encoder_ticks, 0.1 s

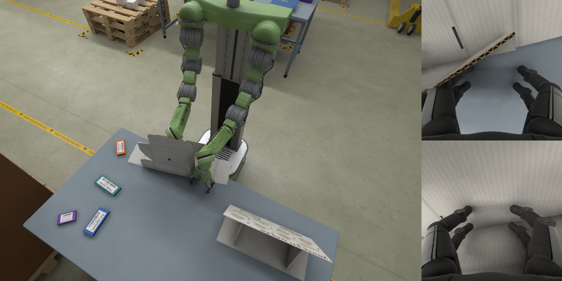R joints -18 9 38 50 29 -103 -42, 586 -44 821, 20 1 -98, -4 100 0, 66, tips 19 -42 147, 18 40 146, -18 40 147, -18 -45 146. L joints -5 19 30 48 37 -109 -51, 617 148 826, 12 -4 -99, 2 100 -3, 77, tips 18 53 146, 18 -40 148, -18 -49 146, -18 50 146. Torso joints 733. Base. Camera 1079 417 1959, -54 -26 -80, -46 89 2
1839,2150,2484,2612,2379,871,1575,66,19,-42,147,18,40,146,-18,40,147,-18,-45,146,1996,2261,2387,2594,2466,804,1467,77,18,53,146,18,-40,148,-18,-49,146,-18,50,146,733,0,0,2048

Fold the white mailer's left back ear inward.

1830,2174,2457,2588,2356,905,1597,103,19,-42,147,18,76,142,-18,61,145,-18,-45,146,1977,2255,2385,2600,2439,811,1475,74,18,47,146,18,-41,147,-18,-42,146,-18,43,146,732,0,0,2048
